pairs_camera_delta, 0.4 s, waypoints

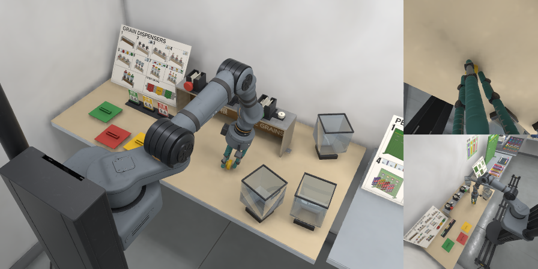R 109 113 1517, -20 65 73, 79 -33 51, 40. Base. Camera 1164, -1 -72 -69

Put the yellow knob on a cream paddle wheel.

position x=+0 y=+5 z=+5 rotation rx=+0.4 ry=+0.2 rz=-0.1 | base forward=+0 left=+0 turn_left=+0.0
